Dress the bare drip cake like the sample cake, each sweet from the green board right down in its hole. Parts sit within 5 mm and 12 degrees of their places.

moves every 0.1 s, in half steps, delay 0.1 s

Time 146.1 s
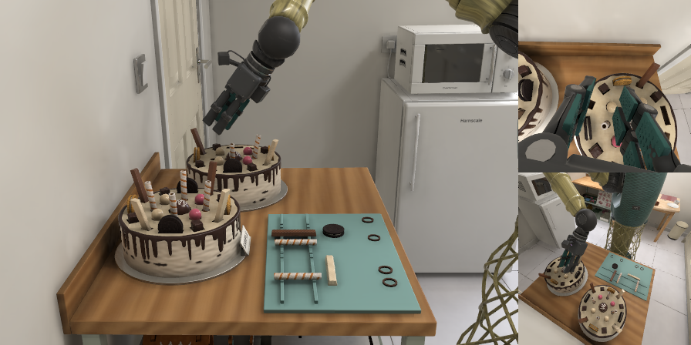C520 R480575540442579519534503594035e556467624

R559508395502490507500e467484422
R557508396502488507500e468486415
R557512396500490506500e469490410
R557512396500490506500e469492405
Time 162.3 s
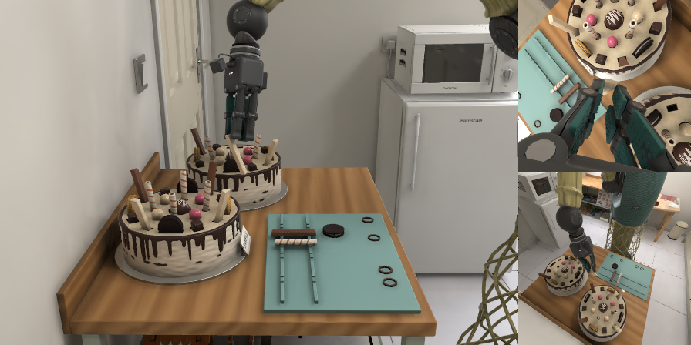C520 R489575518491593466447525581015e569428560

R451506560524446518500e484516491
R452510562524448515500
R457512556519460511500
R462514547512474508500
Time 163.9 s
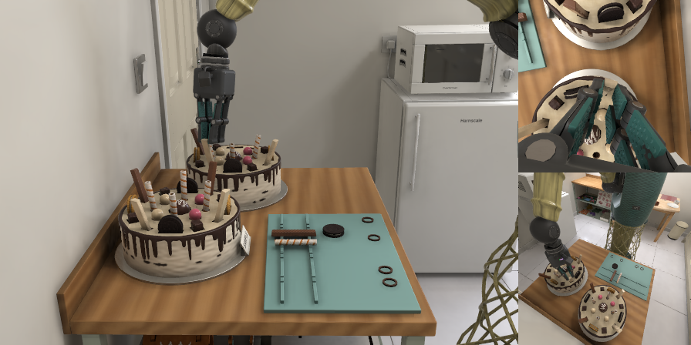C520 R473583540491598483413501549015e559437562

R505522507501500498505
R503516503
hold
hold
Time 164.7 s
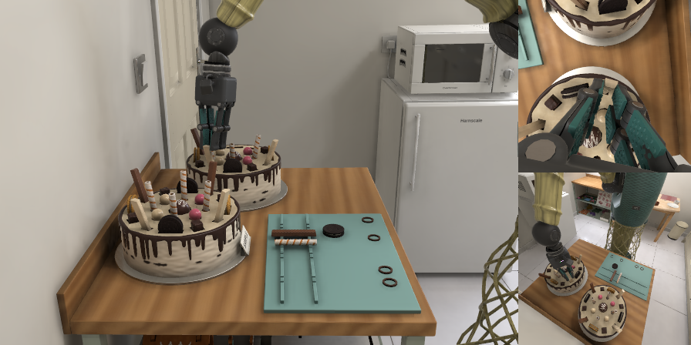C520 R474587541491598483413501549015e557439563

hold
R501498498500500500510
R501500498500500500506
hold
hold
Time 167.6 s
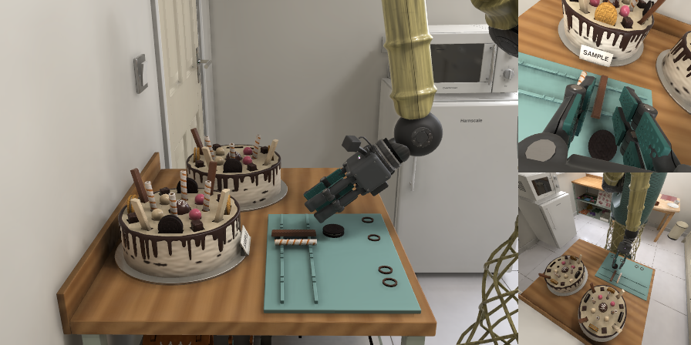C520 R529604490421562503504500600035e563450508

hold
hold
hold
R499498502
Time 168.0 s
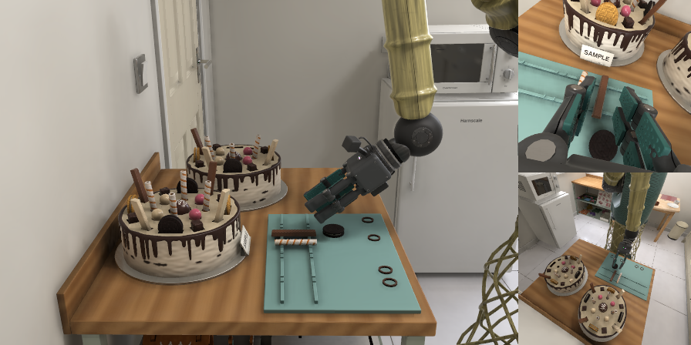C520 R529604490421562503504500600035e563450508

hold
hold
hold
R500496500493502499517
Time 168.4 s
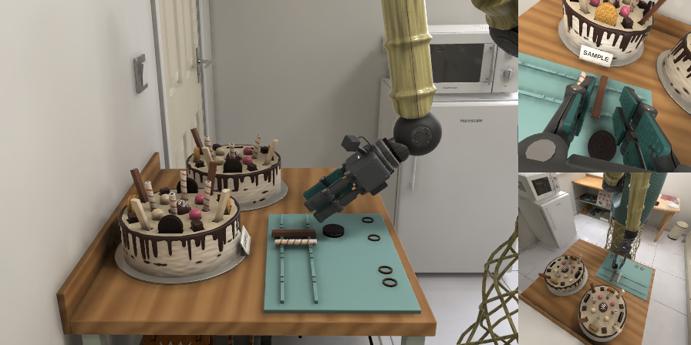C520 R529604490422562503504500600035e562450508

R502492501484504494500
R500486506471506488500
R501482508459508483500
R504484511454510479500e463486642
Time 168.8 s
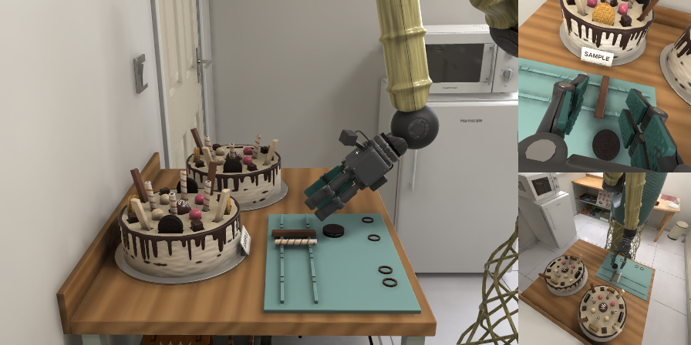C520 R529602491424565498507512599052e559448519

R505488512454510477500e466498647
R508490509456510478500
R507492511457510476500
R505492512457510474500
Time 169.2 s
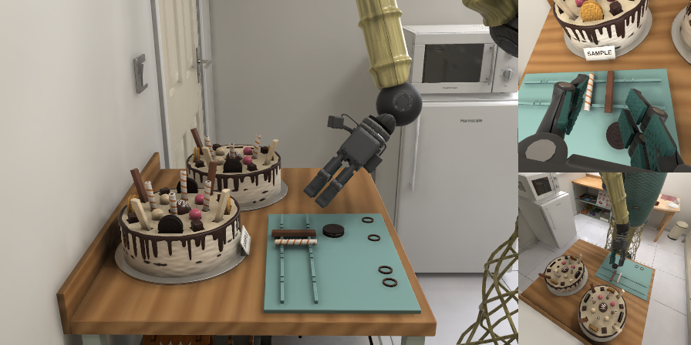C520 R530600493434573480519541589052e551447550

R505494512457512474500
R508496512458512472500
R508496512459512470500
R508498512456512468500
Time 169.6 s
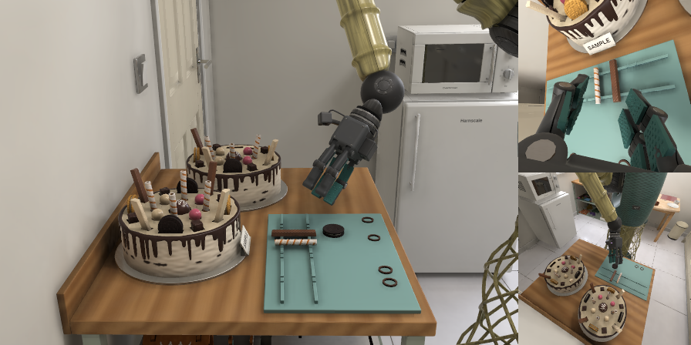C520 R531598496446575462537561570052e546457586

R508500512456512465500
R510502513456512462500
R511502512456512459500
R510504513454512455500
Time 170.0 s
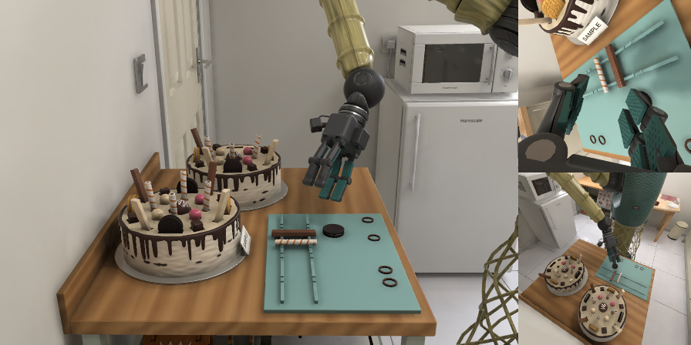C520 R533598498461572443559567544052e549475620

R510506513454512452500
R510508513454510450500
R509510511456510447500
R509514511459508446500
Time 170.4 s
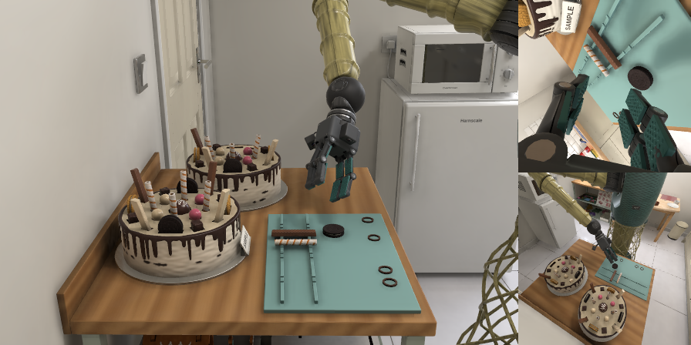C520 R535599501478561424584552517052e558499645

R509518508460506445500
R506520505463504447500
R504522501468502454500
R504522498476502466500e502552504
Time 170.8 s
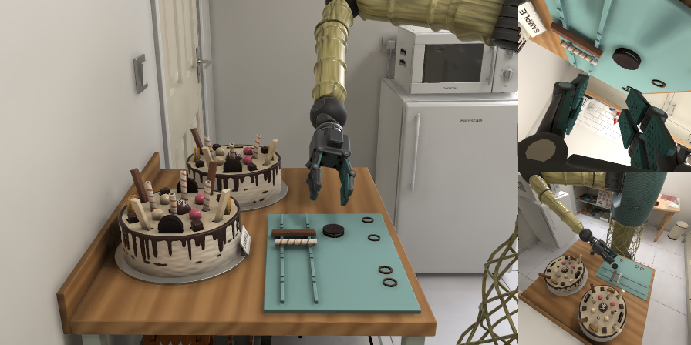C520 R537603503494542409598517502052e564518656

R503518497486500480500
R501510496494500492500
hold
hold
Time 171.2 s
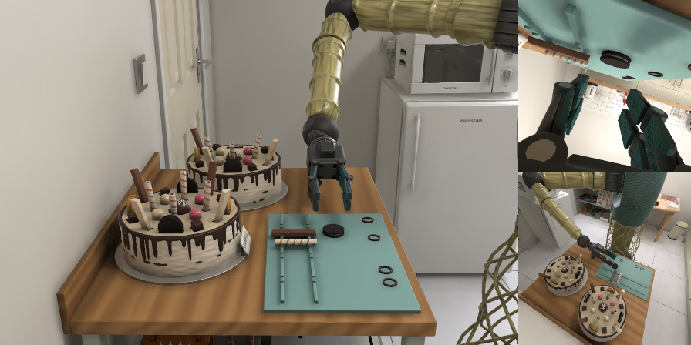C520 R537607503500531405600500500052e564526656

hold
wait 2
R503502497
R502502494
R501500496
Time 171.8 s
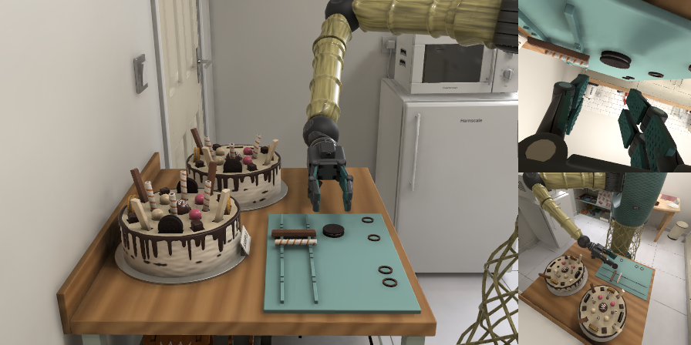C520 R537607502500531405600500500052e564526656

hold
hold
R501514490
R500532482
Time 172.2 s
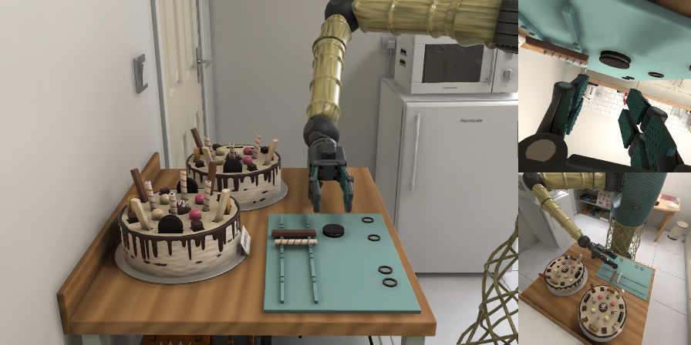C520 R537607502500531405600500500052e564526656

R500540479
R501536480498500499500
R502524486
R501512493500500500488
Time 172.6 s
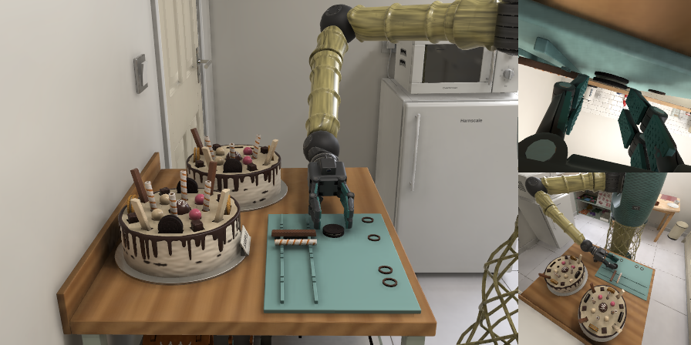C520 R537615498500531405600499500052e560534652

R500504497
hold
hold
R501498498
R501486498502500501496
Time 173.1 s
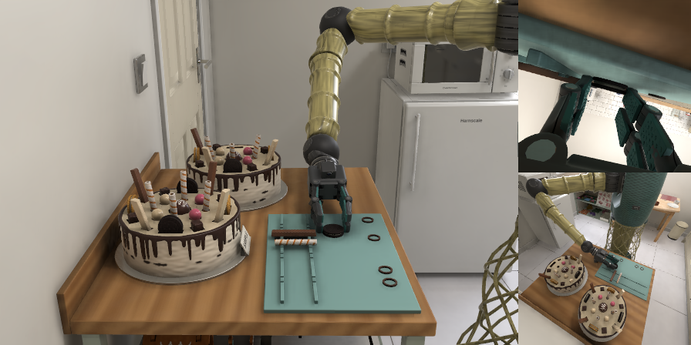C520 R537616497500531405600500500043e560535652

R500470500503498505500
R499446504505494515500e509458511
R495426509508490525500e515442516
R493426515510488532500e515430513
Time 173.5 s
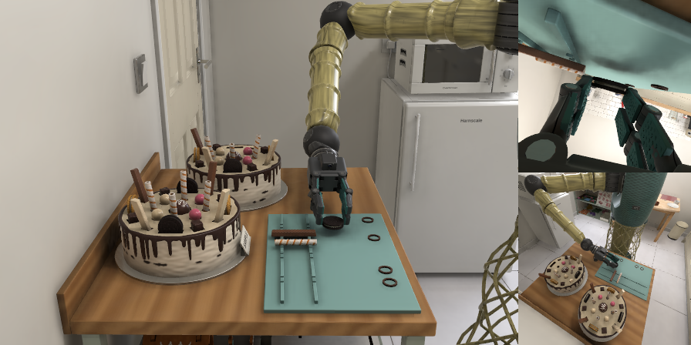C520 R537610498500533406600505502043e561530653

R489436519510488532500e515426510
R487444521511488530500e518432510
R483446525511486533500e521432510
R481450531513482535500e522432508
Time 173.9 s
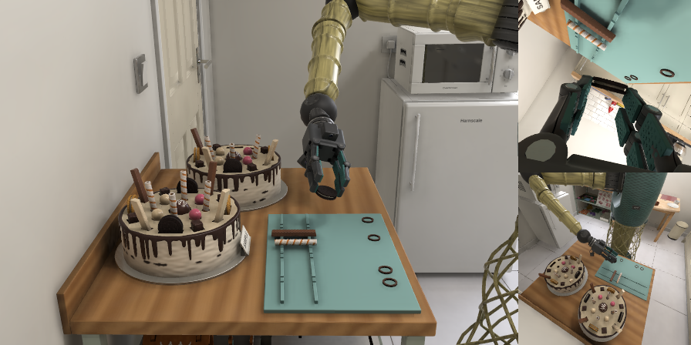C520 R535595502500539408595527511043e565515656

R479452534514480536500e526438512
R474454543515478541500e536450520
R467454554516474548500e541456522
R464458564518468553500
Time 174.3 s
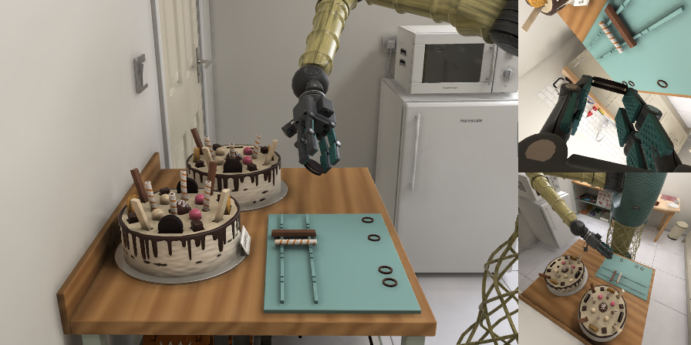C520 R530585510500548412581551528043e571503660

R460464568519466551500
R457472569521464549500
R457478569519462548500
R457482571519460548500
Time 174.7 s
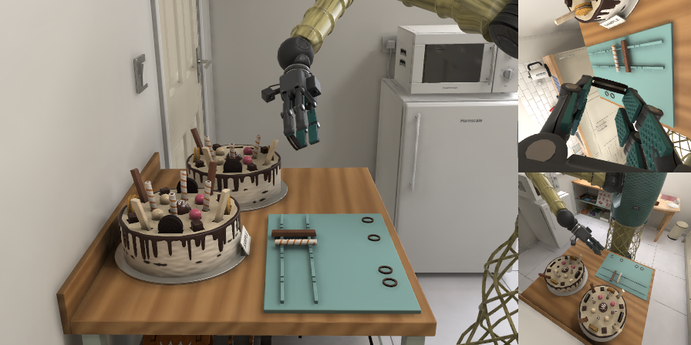C520 R521577524500559419547571552043e580497665

R457486574519460548500
R456490573519458545500
R457494571519456543500
R457500571519454543500
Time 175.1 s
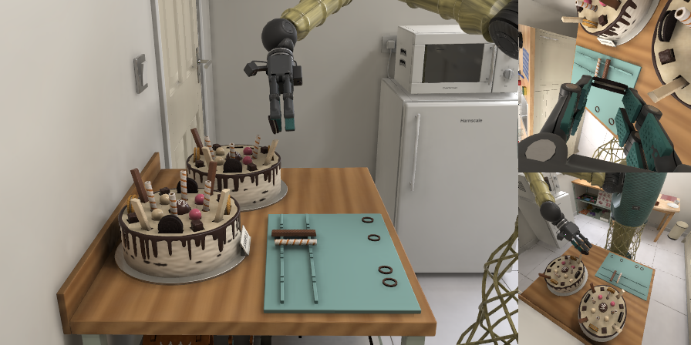C520 R512573540500570428502572570043e586500670

R456504573519452543500
R456508573520452538500
R457510571521450537500
R459514570520448535500
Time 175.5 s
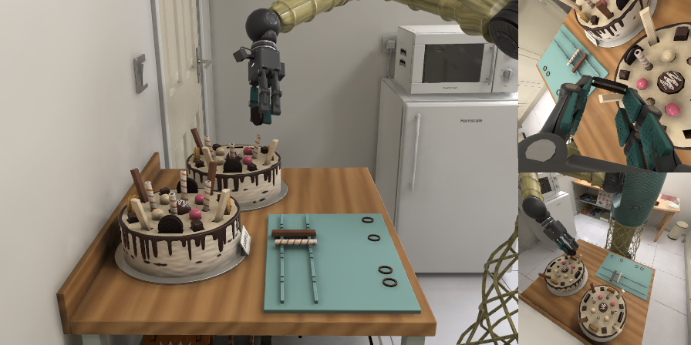C520 R503574556500579438457556571043e588502671

R460518568518448534500
R460524568520446533500
R461528567521444531500
R462534562519444530500
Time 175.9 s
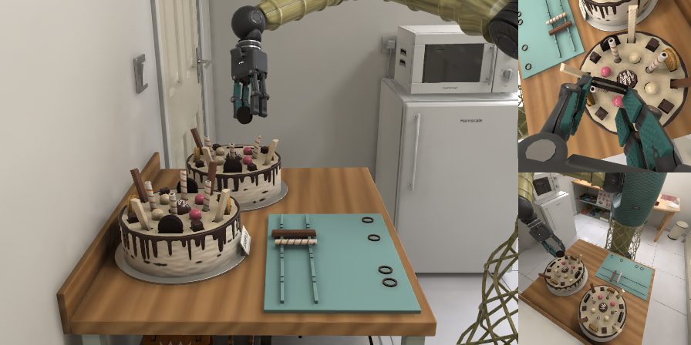C520 R494578572501587450421531553043e587502671

R465540559519442527500e482504490
R470546551519444524500e482504490
R477550539517448520500e479504487
R486546525512462513500
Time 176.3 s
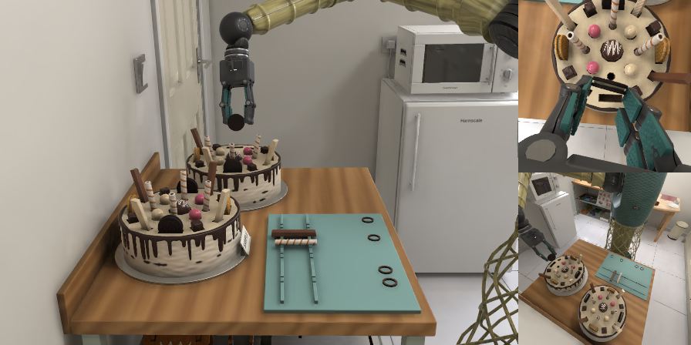C520 R486586585501593463402508517043e584503669

R492536512508480507500
R499522502
R501510498502498501500
hold
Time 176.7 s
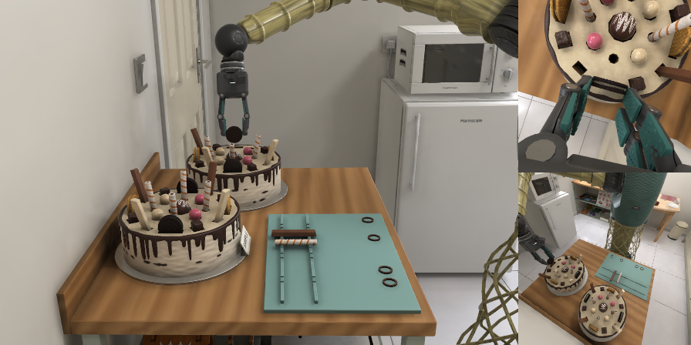C520 R484594588501595469400501499043e581503666

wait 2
R501498498
hold
R501496498
hold
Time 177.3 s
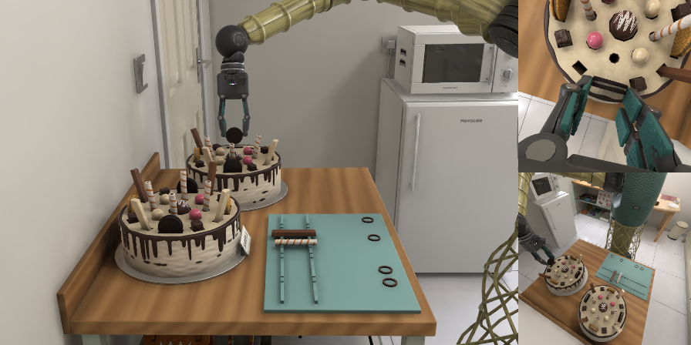C520 R484595588501595469400501499043e581503667

hold
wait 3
R503498497499500502500
hold
hold
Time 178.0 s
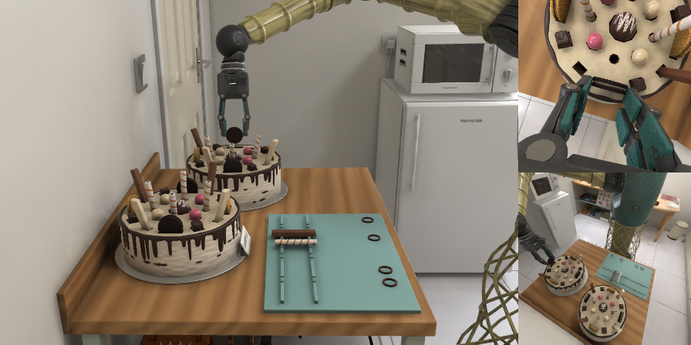C520 R484594588500595468400500499043e581503667

R501500498
hold
hold
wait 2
R500498500
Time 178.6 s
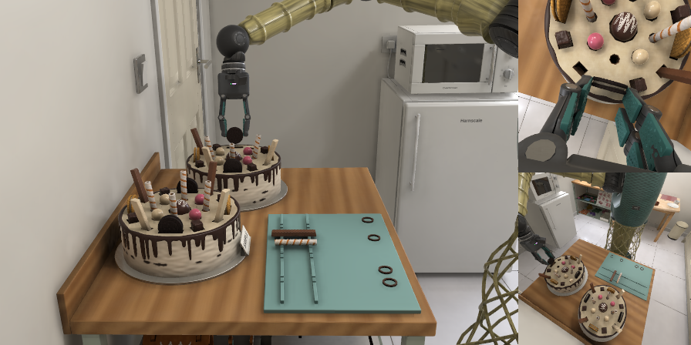C520 R484594588500595468400500499043e581503667

hold
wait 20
R501498498498500499500
hold
hold
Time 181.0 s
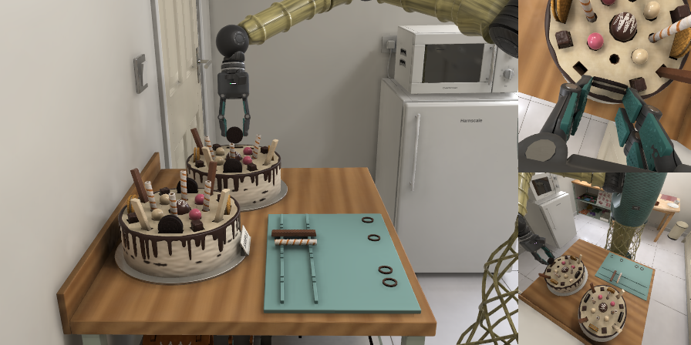C520 R484594588501595468400500499043e581503667

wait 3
R500498497502502501500
hold
R501500498500500500500
R501500498
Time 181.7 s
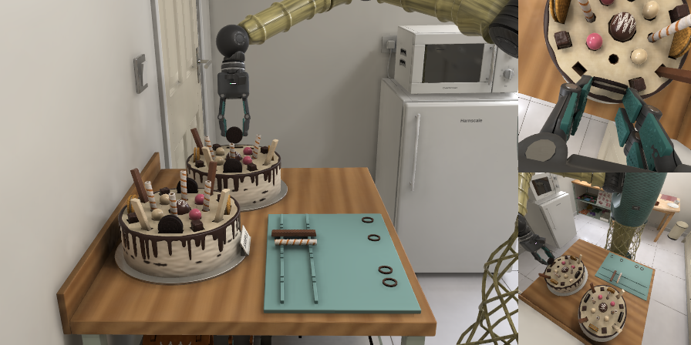C520 R484594588500595468400500500043e581503667

hold
R501498498
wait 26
R500498497
hold
hold
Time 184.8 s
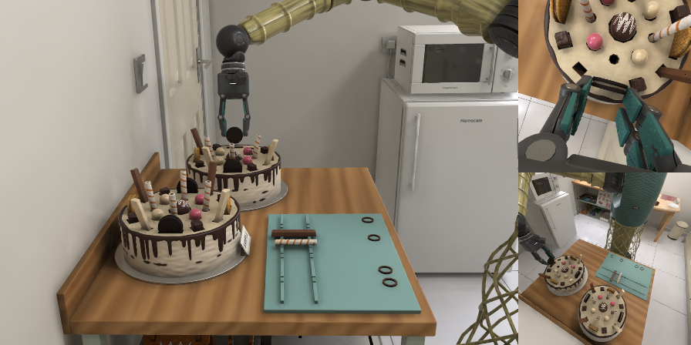C520 R484594588500595468400500499043e581503667

hold
hold
R500498500
hold
R501498498500498500500
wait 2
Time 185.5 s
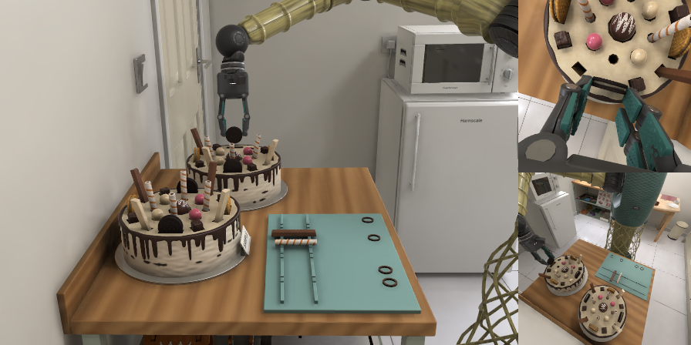C520 R484594588501595468400500499043e581503667

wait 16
R501498498503500500500
hold
hold
R500500500
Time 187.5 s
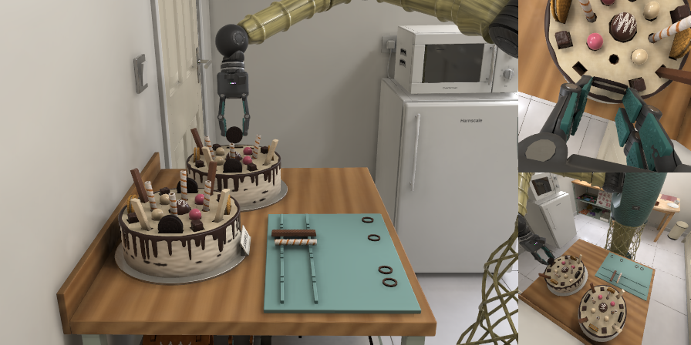C520 R484594588501595469400500498043e581503666

hold
hold
hold
hold
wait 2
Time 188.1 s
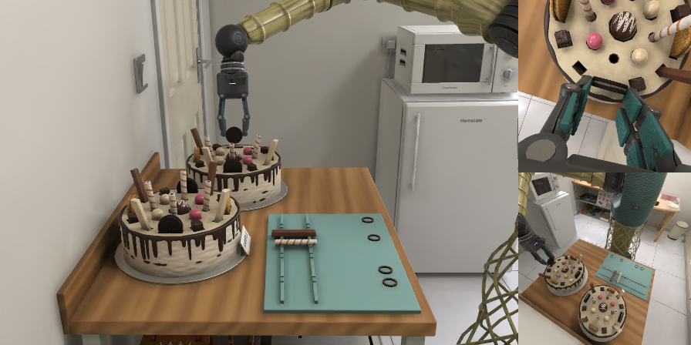C520 R484594588501595469400500498043e580503666

hold
hold
hold
R501498498
hold
hold
hold
R501498498499500502500
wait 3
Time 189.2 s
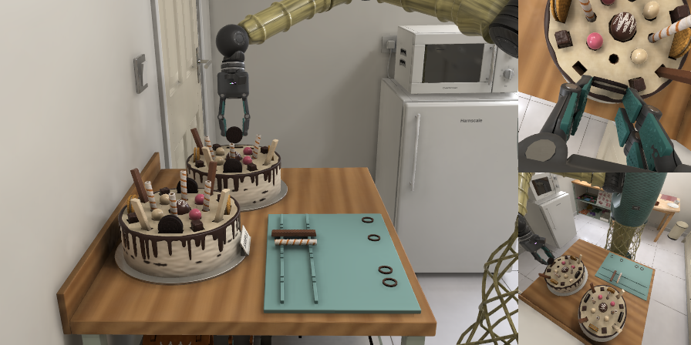C520 R484594588500595468400500499043e581503667

hold
hold
hold
R501500498
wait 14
R501498498500502500500
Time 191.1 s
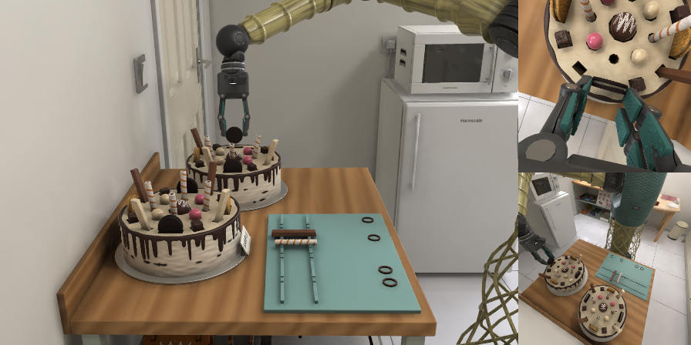C520 R484594588500595468400500498043e581503667

hold
hold
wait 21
R501498498501498498500
hold
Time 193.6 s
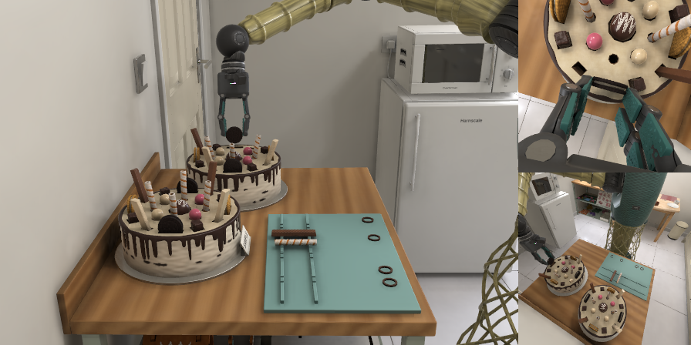C520 R484594588500595468400500499043e581503667

R500500497500500500500
hold
hold
hold
R501498498
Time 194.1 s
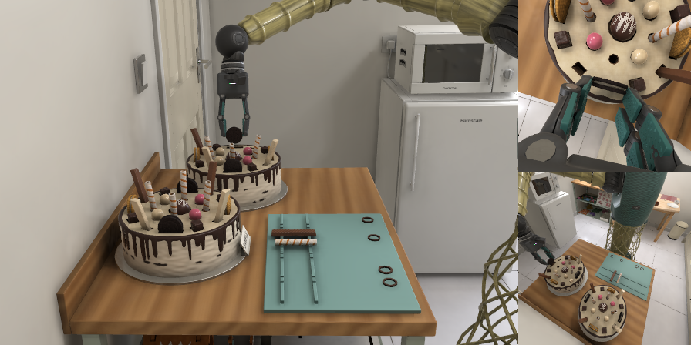C520 R484594588501595469400500499043e581503667

hold
hold
hold
hold
R501498498
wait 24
R501506498
R501512498
R501516498
R500516497
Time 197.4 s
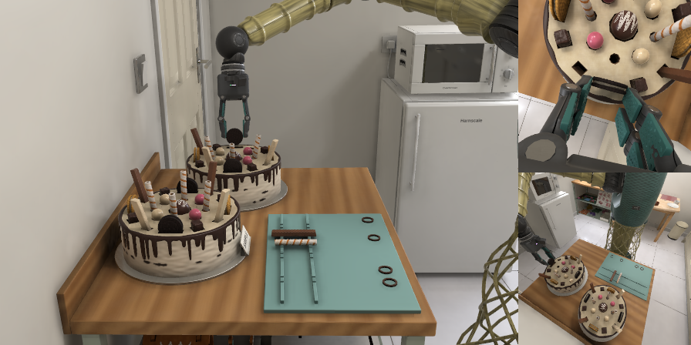C520 R484596588501595469400500499043e580503666

R500514497
R501512498
R501510498
R501506498
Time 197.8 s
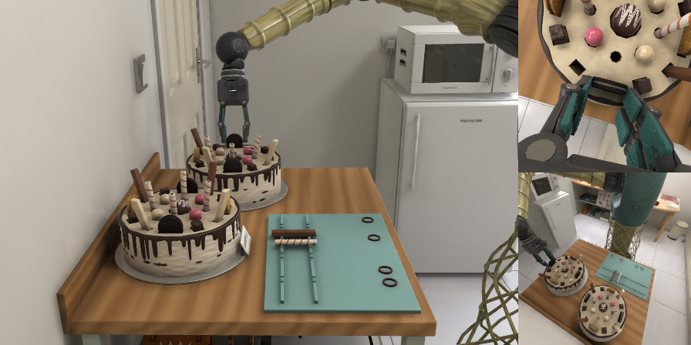C520 R484599588501595469400500499043e579503666

R501502498
hold
hold
R501498498500500500510
R501498498500500500506
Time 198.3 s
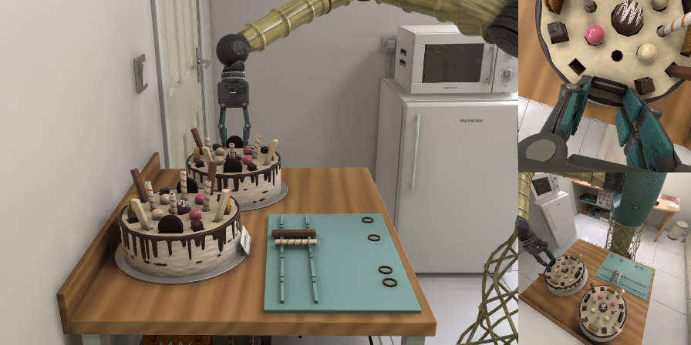C520 R484600588501595469400500499043e579504666

hold
hold
R500498500
R500486500
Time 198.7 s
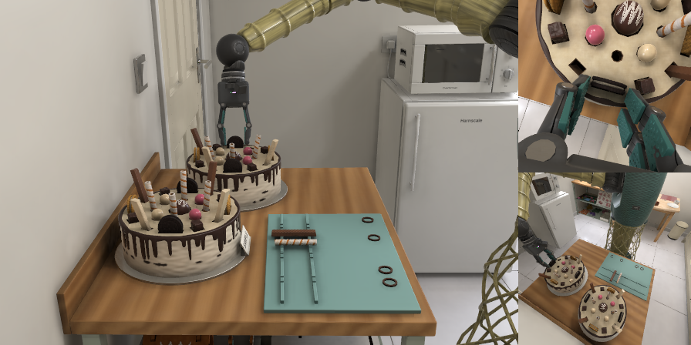C520 R484600588501595469400500499049e579504666

R501466498
R501436496500496503500
R505412488503492508486e522492514
R516408466507480519500
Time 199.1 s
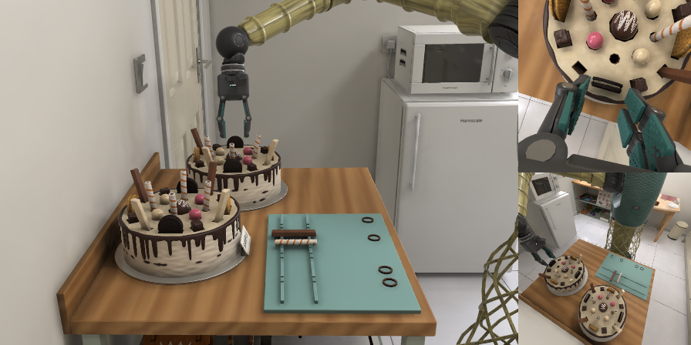C520 R484593588500595468400499498049e581502667

R530422441511468530500
R539442415513464535500
R543462400515464534500
R547480393517464533500e483464477
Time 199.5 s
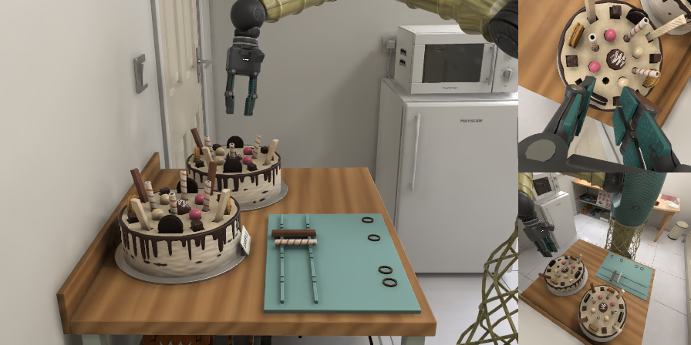C520 R489576576487596474405481477035e586499669

R548490391518464531500e471458467
R548498391519466530500e460448455
R547504390519468530500e450438439
R548512389521468528500e440436422
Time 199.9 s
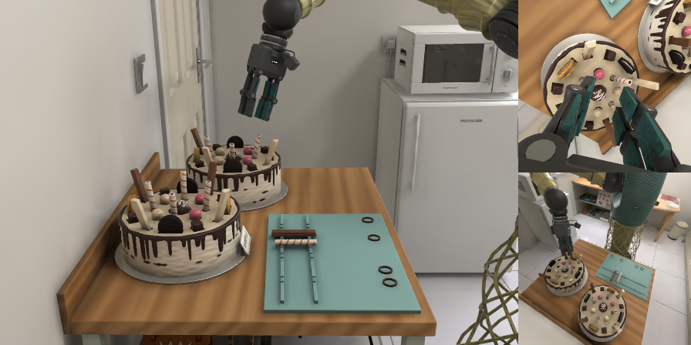C520 R499573553470593482421465450035e579489662

R548514389520468525500e433436406
R547518390522470524500e426440389
R546524392524472524500e421446374
R543528395524472524500e421454361
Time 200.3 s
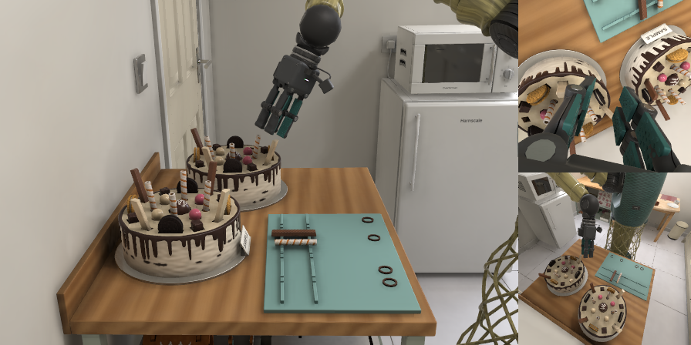C520 R510576529455588488444461427035e565475641

R542528399524474524500e425464351
R541530403524476521500e431472344
R537534408526476519500e439482337
R534538411527476521500e447492331
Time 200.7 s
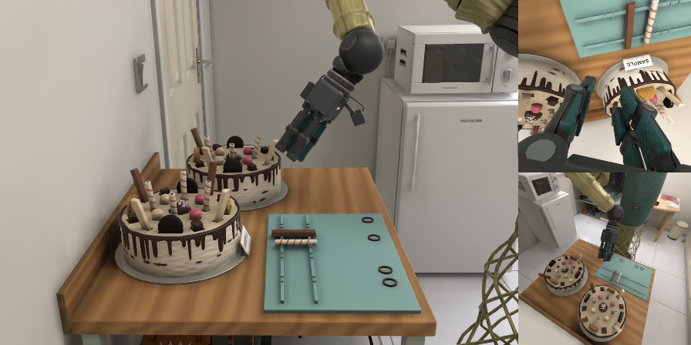C520 R519583507442581494466469411035e548466608

R533542415527478521500e449516338
R531546418528478519500e458530340
R526556427531478519500e470532335
R519560438528480519500e482534342
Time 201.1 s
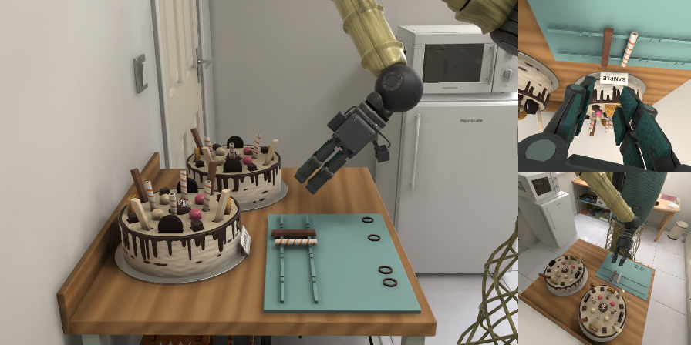C520 R526592488431572499486485402035e538468572

R511550459518488513500e489532393
R503534484509494505500e492524451
R498516499
hold
